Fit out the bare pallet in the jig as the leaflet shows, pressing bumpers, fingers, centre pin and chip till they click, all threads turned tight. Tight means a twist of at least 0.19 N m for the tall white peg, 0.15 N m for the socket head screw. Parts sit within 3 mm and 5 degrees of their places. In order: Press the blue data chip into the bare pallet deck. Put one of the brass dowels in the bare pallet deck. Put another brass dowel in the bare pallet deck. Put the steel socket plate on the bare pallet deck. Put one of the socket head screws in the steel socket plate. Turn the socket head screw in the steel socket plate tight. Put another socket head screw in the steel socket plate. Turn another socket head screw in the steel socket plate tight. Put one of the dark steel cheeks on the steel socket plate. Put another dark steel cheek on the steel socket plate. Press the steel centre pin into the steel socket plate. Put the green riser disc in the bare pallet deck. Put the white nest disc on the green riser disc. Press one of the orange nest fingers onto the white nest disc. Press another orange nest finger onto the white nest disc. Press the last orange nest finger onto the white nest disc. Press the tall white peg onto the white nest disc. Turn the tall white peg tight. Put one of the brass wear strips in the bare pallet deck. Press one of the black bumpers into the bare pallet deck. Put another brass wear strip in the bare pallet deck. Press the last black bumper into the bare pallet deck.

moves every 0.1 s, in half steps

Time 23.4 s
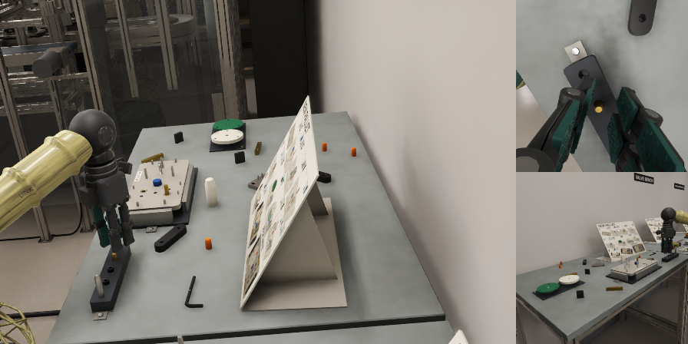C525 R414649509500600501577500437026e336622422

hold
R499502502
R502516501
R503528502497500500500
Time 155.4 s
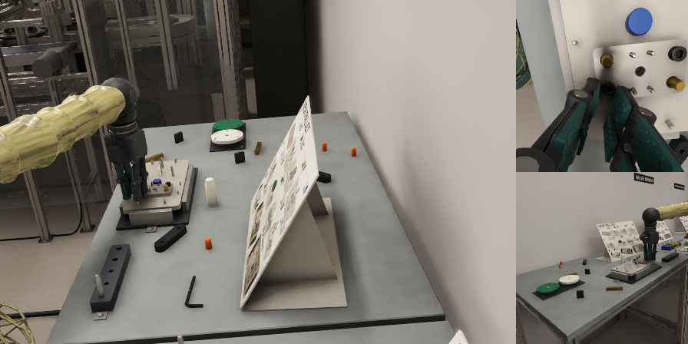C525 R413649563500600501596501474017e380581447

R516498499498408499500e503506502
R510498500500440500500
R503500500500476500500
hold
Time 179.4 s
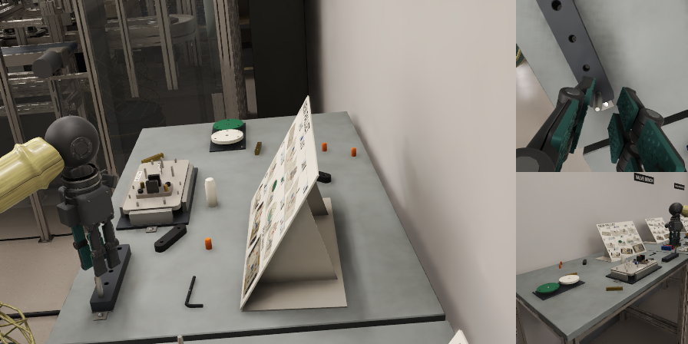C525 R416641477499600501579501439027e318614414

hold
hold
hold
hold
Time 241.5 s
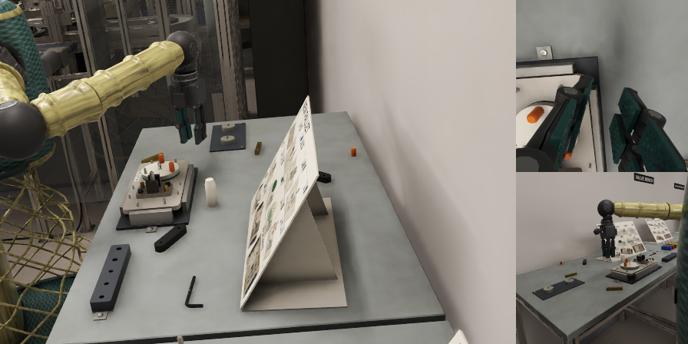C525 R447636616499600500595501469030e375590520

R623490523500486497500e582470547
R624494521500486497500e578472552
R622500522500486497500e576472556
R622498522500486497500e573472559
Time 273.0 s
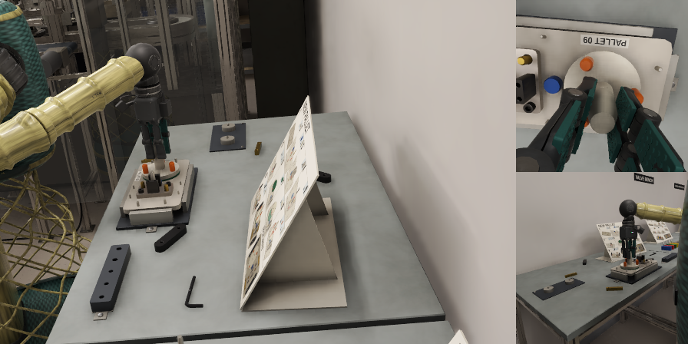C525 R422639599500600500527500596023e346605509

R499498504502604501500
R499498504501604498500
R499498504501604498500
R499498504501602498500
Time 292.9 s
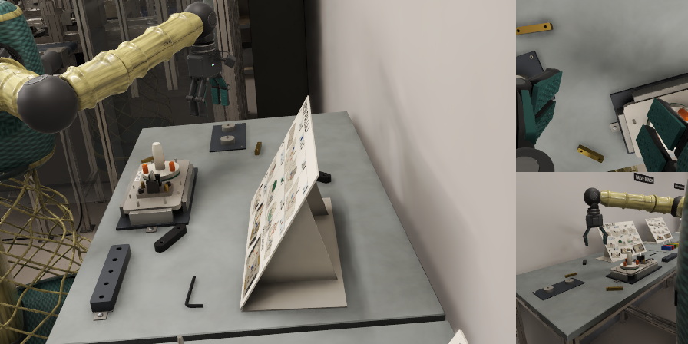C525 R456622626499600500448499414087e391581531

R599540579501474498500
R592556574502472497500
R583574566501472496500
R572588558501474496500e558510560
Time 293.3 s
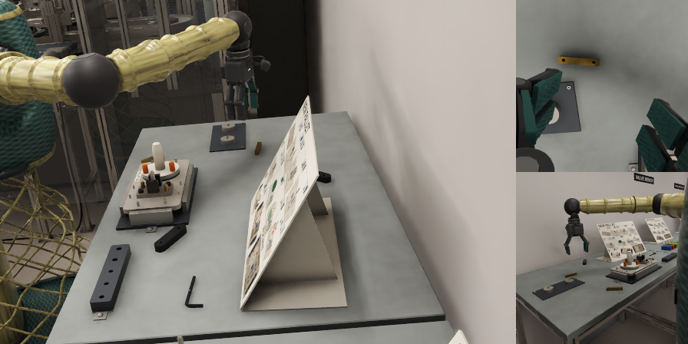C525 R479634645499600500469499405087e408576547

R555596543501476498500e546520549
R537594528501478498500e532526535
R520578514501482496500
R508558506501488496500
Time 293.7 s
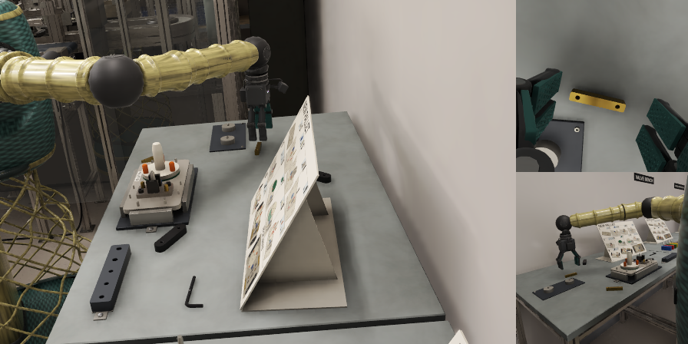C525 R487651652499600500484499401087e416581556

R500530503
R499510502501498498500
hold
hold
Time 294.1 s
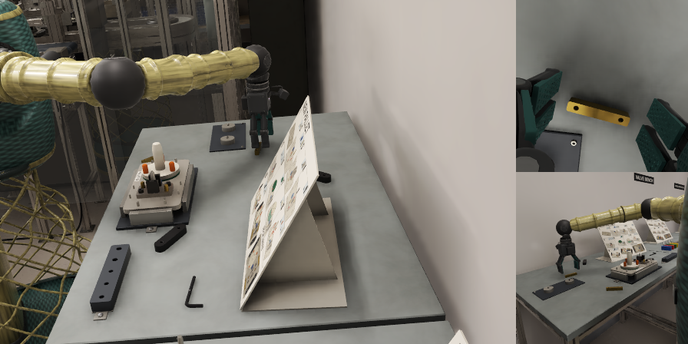C525 R488657652500600500488500401087e417582556

hold
hold
R498512499
R497524498
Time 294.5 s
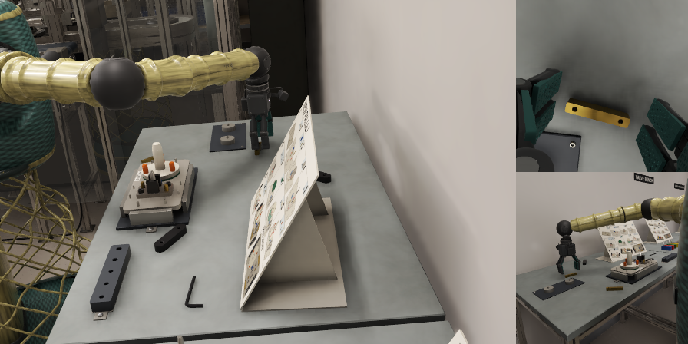C525 R488658652501600500488500401087e417582556

R497528500499500502500
R499520502
R499510502
hold
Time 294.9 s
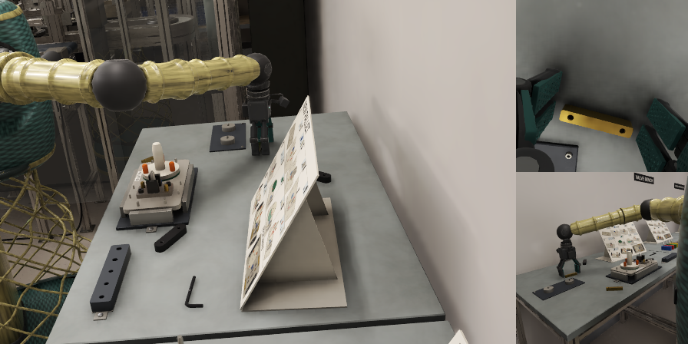C525 R488663652500600500488500401087e417583557

hold
hold
R499500502500500500460
R499500502500500500460
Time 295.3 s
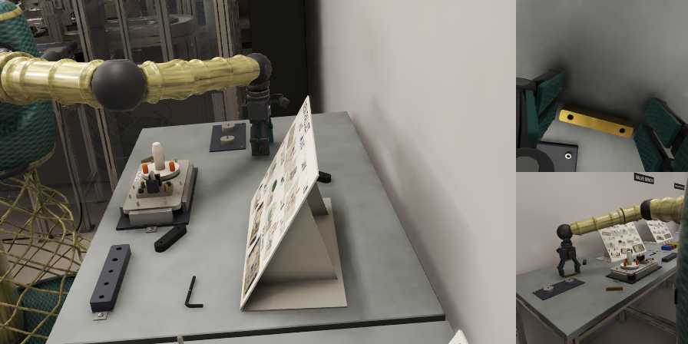C525 R488663652500600500488500401083e417583557

R499500502500500500460
R500500500500500500490
R500496500500500500490
R500486500500500500490
R498472499
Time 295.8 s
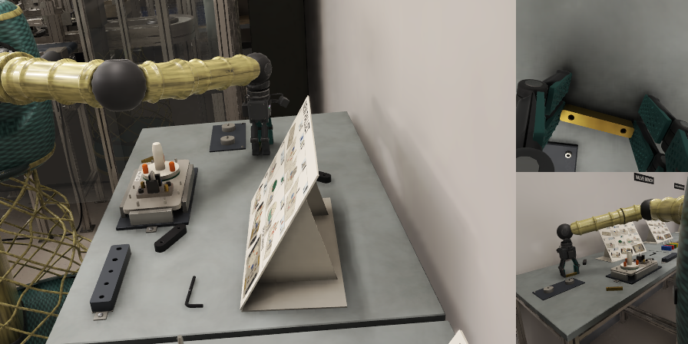C525 R488662652500600500488500401071e417582557

R489462488500498500500e487498484
R480456473
R470450452500496500500
R460446435500496500500
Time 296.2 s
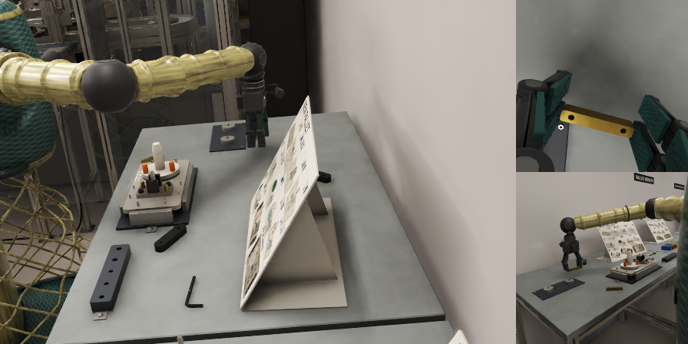C525 R484653646500600500490500401071e412581550

R450448421500496500500
R444452409499494502500
R440462404499494502500
R438472400499496502500
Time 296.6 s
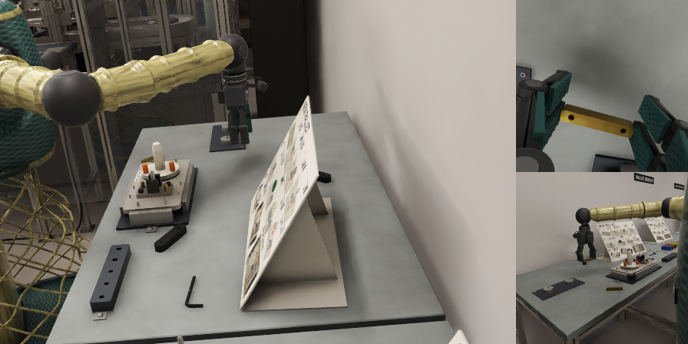C525 R473643627501600501494501400071e395583534

R438482398499496502500
R436488396499494502500
R436494399499494502500
R436500399499494502500
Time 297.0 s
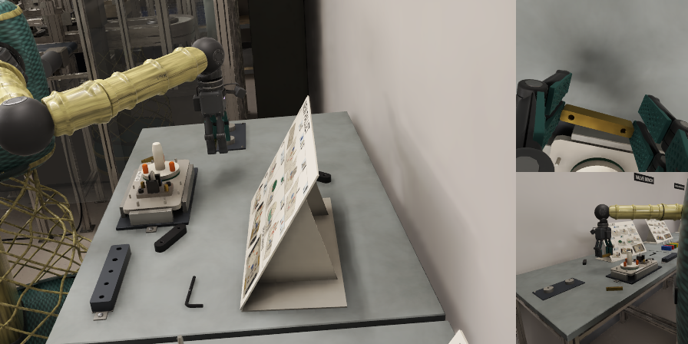C525 R460640605501600501498501400071e374591519

R436504399498494503500
R438510400498494503500e398538460
R446514410499496502500e407528469
R454516423497496500500e417528476
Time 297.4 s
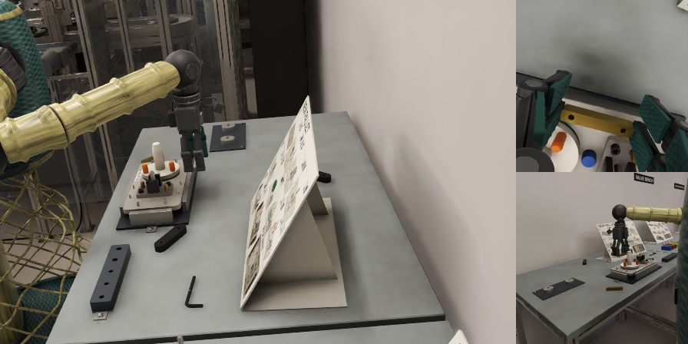C525 R447642584500600501502501400071e352600511

R463520442
R473524462
R485518482
R495506497500498500500
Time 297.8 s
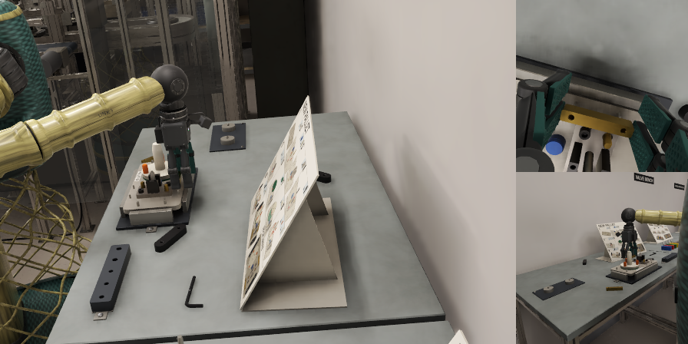C525 R441647574500600500503500400071e341604508

hold
hold
hold
hold
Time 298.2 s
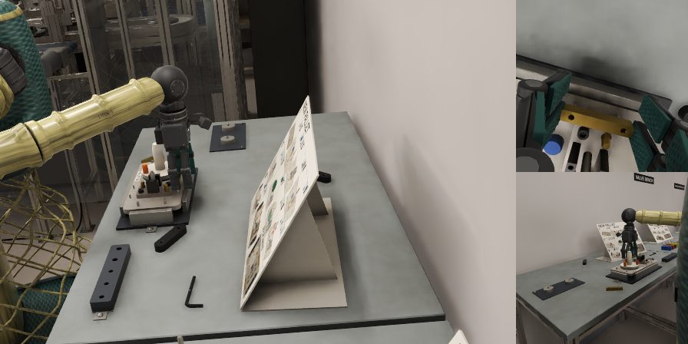C525 R441647574500600500504500400071e341604508

hold
R498498506
hold
hold
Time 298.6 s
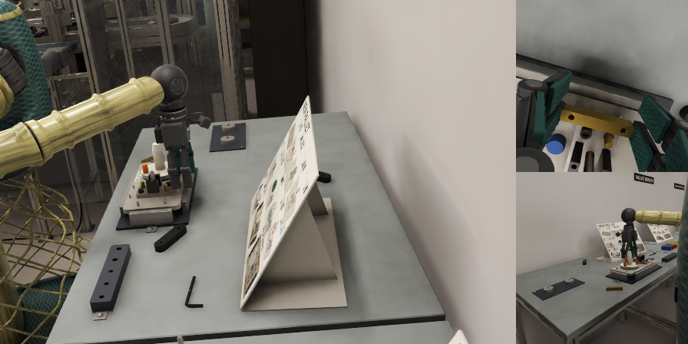C525 R441647574500600500504500400071e341604508

hold
hold
R501508498500502500500
R501514498
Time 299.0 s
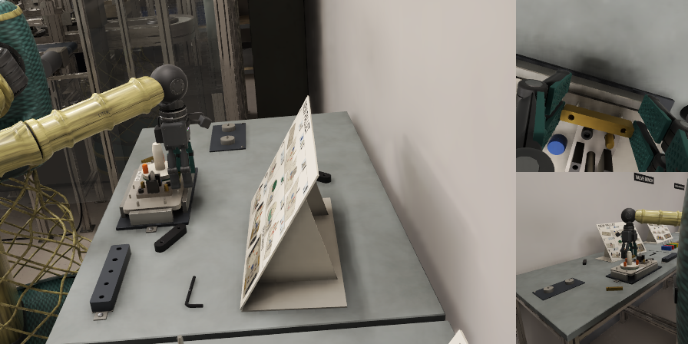C525 R441647575500600500504500400071e341604508

R500516497
R500514497
R501516498
R500518500
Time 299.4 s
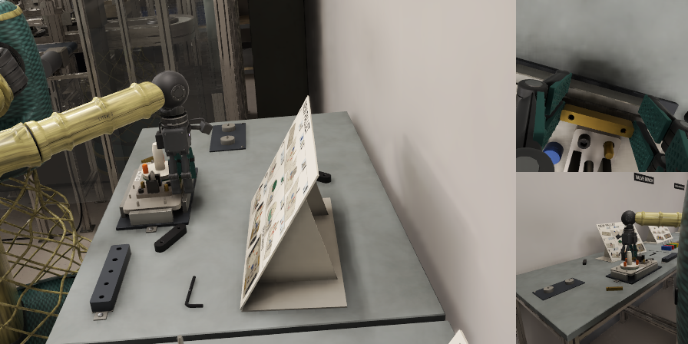C525 R441651574500600500503500400071e341604508

R499512502
hold
hold
R499504502500500500510
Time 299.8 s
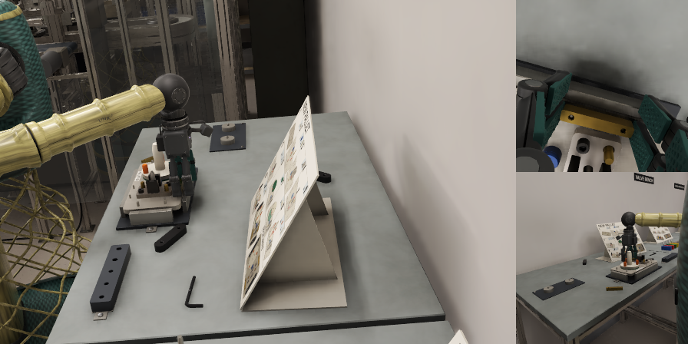C525 R441652574500600500503500400071e341604508

R499504502500500500506
hold
R499498502
R499490502
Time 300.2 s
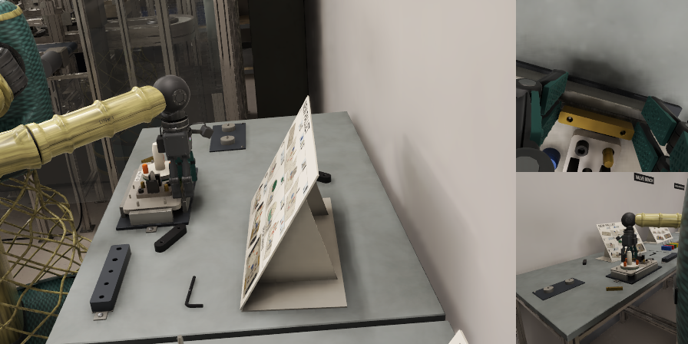C525 R441653574500600500503500400078e340604508

R498476503
R498466503
R499464502
R500472503
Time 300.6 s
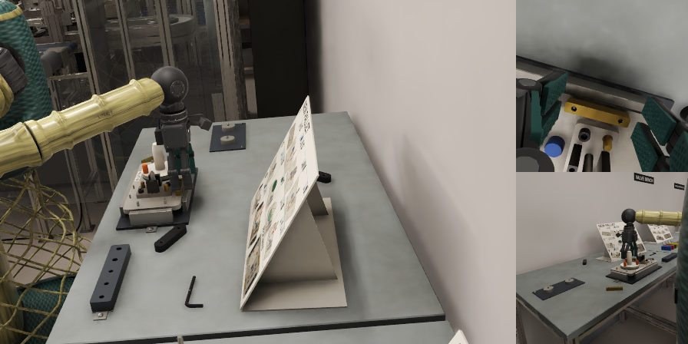C525 R441647574500600500503500400078e341604508

R500486503
hold
hold
hold
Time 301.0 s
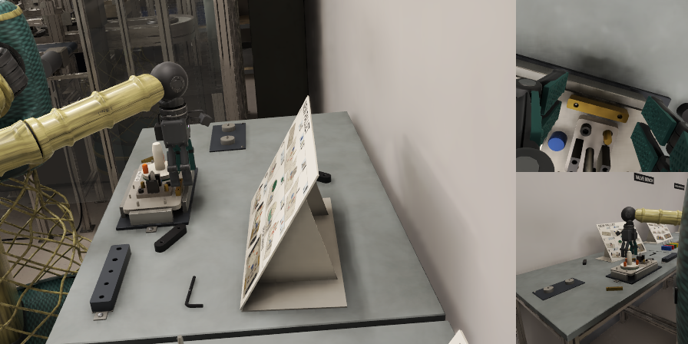C525 R441645574500600500503500400078e341604508

hold
R498500499
R500500497
hold
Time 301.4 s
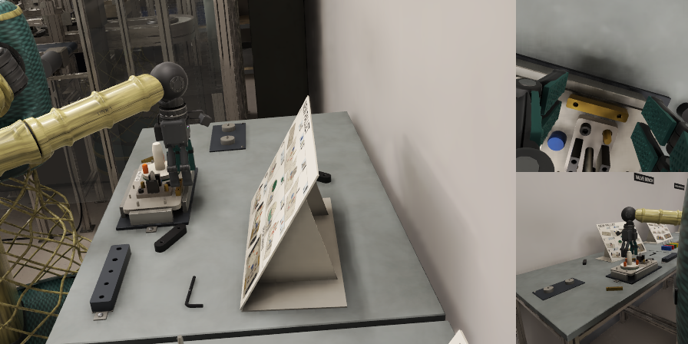C525 R441645574500600500503500400078e341604508

R500500500
hold
hold
R523492509500506500463
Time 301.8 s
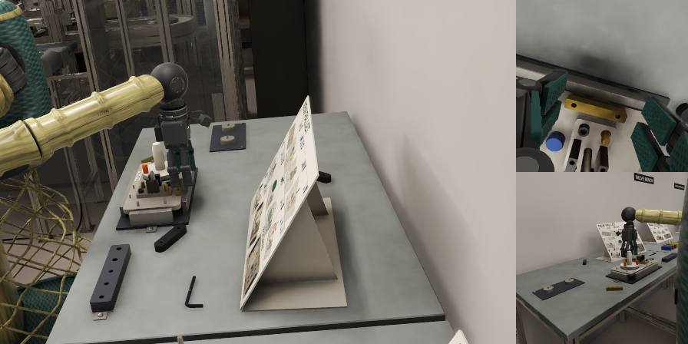C525 R441645574500600500503500400078e341604508

R551484518500514500500
R575482528500520500500
R592482533500524500500
R607484536498528499500
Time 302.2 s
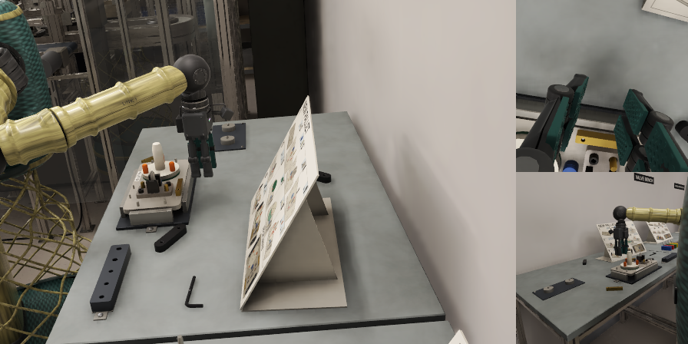C525 R457642578500600501490501401041e357598512

R616488537498530499500
R619494539498530499500
R618500541500530497500
R618506541500530497500
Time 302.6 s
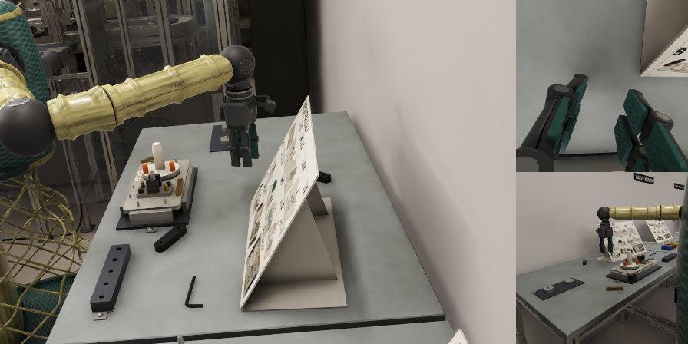C525 R482641586499600500468500405041e380589523

R618514541500532497500
R615524542500532497500e593478570
R612532539500530497500e588486574
R596538533500526497500e577498568
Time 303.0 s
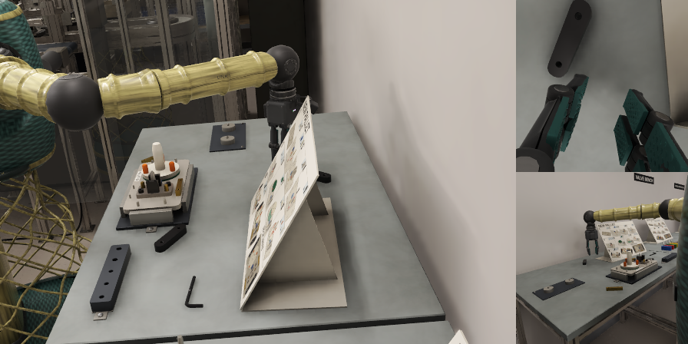C525 R505645593499600500449500414041e401583539

R581542527500524497500
R558540519500518497500
R538534512500514497500
R519520504
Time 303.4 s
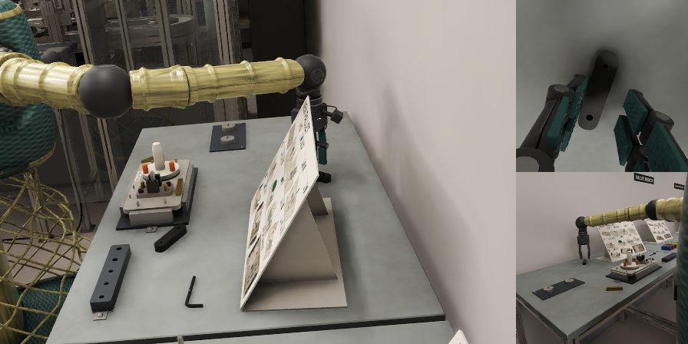C525 R522654599499600500435500424041e412583550

R506508499500502497500
hold
hold
hold
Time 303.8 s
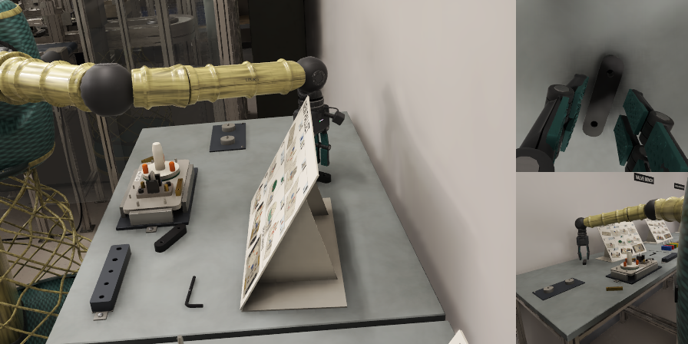C525 R522655600500600500434500425041e413583551

hold
R498498499
hold
hold
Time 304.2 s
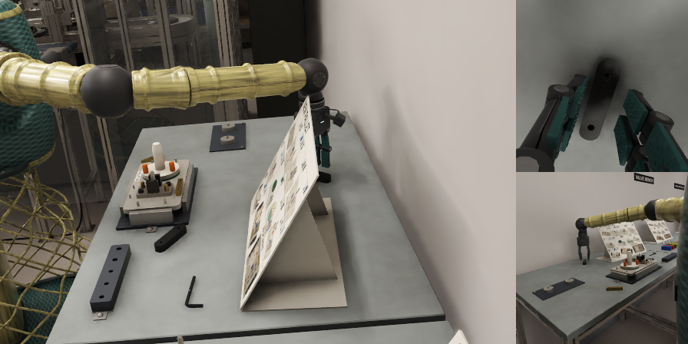C525 R523656598500600500434500425041e413583551

hold
R494502508
R492508511498500499500
R494522508
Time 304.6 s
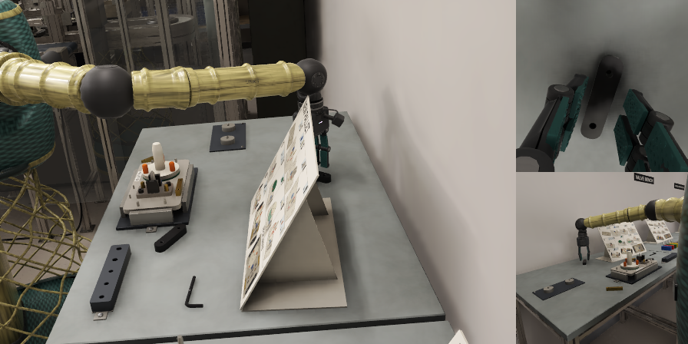C525 R522656600500600500434500425041e412583550

R498532503
R499524502
R500508500
hold
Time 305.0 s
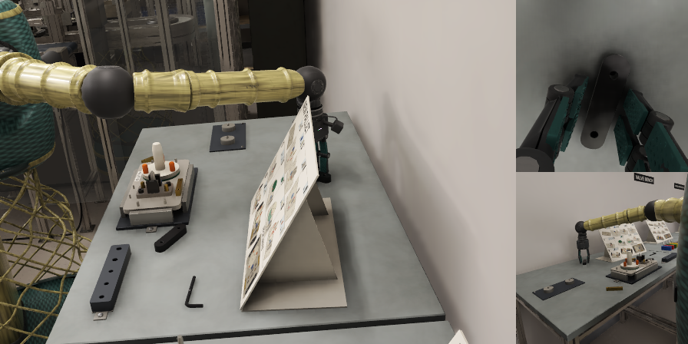C525 R522661600500600500434500425041e413585551

hold
R500500500500498500460
hold
hold
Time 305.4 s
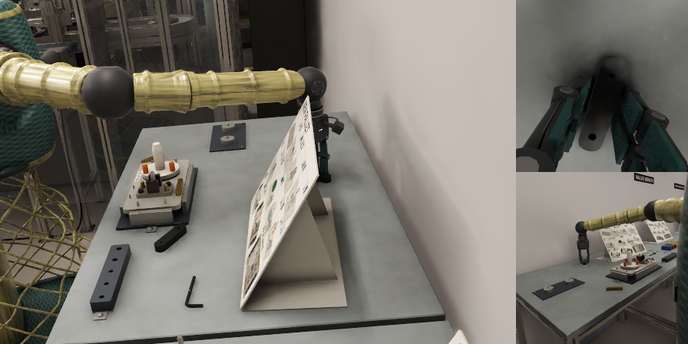C525 R522661600500600500435500424034e413585551

hold
R498494503
R498484503
R497470500
